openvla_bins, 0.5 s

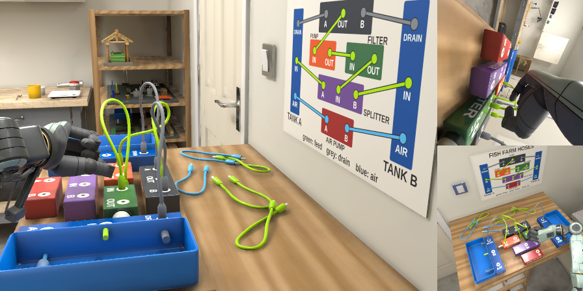R -207 38 890, 76 23 61, -55 -29 79, 5, tips 22 39 129, 24 74 131, 8 52 89, -14 49 80. Base. Camera 371, 0 -97 -25

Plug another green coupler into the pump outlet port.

97 86 95 128 128 128 12 128 128 128 128 128 128 128 128 128 128 128 128 128 128 128
